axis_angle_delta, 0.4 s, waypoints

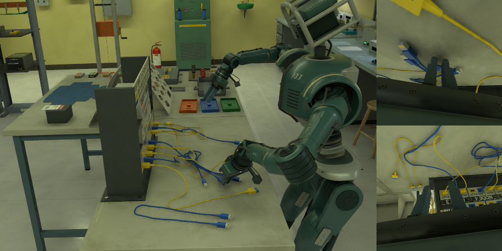R 419 -370 1057, 56 14 -82, -26 97 -1, 35. L 372 104 884, 35 -47 -81, 81 59 1, 10. Base. Camera 481 1386 1615, 2 -93 -37, -100 0 -3

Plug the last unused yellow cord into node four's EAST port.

right position: 0.0 0.0 0.0
left position: -5.2 2.4 -0.4; rotation: -0.01 -0.02 1.00 3.3; gripper: 0.0
base: 0.0 0.0 0.0
